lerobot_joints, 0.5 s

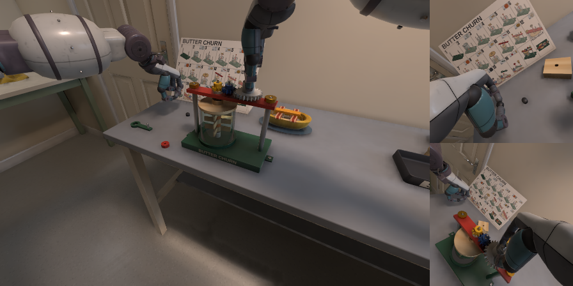R joints 146 18 -81 103 76 -85 67, 695 161 234, 0 0 -100, 94 33 0, 15, tips 22 34 153, 23 82 155, 9 56 78. L joints -20 108 58 95 84 -54 26, 806 517 70, 0 0 -100, -100 0 0, 4, tips 24 -40 133, 27 -73 135, 9 -56 79. Torso joints 260. Base. Camera 261 39 371, 71 36 -61, 45 -89 0
{"right_j1.pos": 145.6, "right_j2.pos": 18.5, "right_j3.pos": -81.3, "right_j4.pos": 103.3, "right_j5.pos": 76.3, "right_j6.pos": -85.0, "right_j7.pos": 67.0, "right_grip.pos": 13, "right_thumb_x.pos": 21.8, "right_thumb_y.pos": 33.6, "right_thumb_z.pos": 152.9, "right_index_x.pos": 23.1, "right_index_y.pos": 82.3, "right_index_z.pos": 155.2, "right_middle_x.pos": 8.9, "right_middle_y.pos": 56.1, "right_middle_z.pos": 78.3, "left_j1.pos": -20.1, "left_j2.pos": 108.2, "left_j3.pos": 57.9, "left_j4.pos": 95.1, "left_j5.pos": 84.3, "left_j6.pos": -54.1, "left_j7.pos": 25.7, "left_grip.pos": 3, "left_thumb_x.pos": 24.1, "left_thumb_y.pos": -40.2, "left_thumb_z.pos": 132.7, "left_index_x.pos": 27.1, "left_index_y.pos": -73.4, "left_index_z.pos": 134.9, "left_middle_x.pos": 8.7, "left_middle_y.pos": -55.8, "left_middle_z.pos": 78.8, "t1.pos": 260.1, "forward.pos": 0.0, "left.pos": 0.0, "turn_left.pos": 0.0}

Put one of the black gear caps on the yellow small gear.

{"right_j1.pos": 146.5, "right_j2.pos": 18.2, "right_j3.pos": -80.4, "right_j4.pos": 102.2, "right_j5.pos": 77.4, "right_j6.pos": -85.9, "right_j7.pos": 66.2, "right_grip.pos": 21, "right_thumb_x.pos": 21.7, "right_thumb_y.pos": 27.3, "right_thumb_z.pos": 152.9, "right_index_x.pos": 22.1, "right_index_y.pos": 89.8, "right_index_z.pos": 154.0, "right_middle_x.pos": 8.9, "right_middle_y.pos": 54.2, "right_middle_z.pos": 90.0, "left_j1.pos": -12.2, "left_j2.pos": 107.9, "left_j3.pos": 63.0, "left_j4.pos": 102.1, "left_j5.pos": 86.9, "left_j6.pos": -66.1, "left_j7.pos": 28.1, "left_grip.pos": 0, "left_thumb_x.pos": 25.0, "left_thumb_y.pos": -45.2, "left_thumb_z.pos": 131.4, "left_index_x.pos": 27.9, "left_index_y.pos": -69.0, "left_index_z.pos": 133.2, "left_middle_x.pos": 8.7, "left_middle_y.pos": -55.6, "left_middle_z.pos": 78.9, "t1.pos": 260.3, "forward.pos": 0.0, "left.pos": 0.0, "turn_left.pos": 0.0}
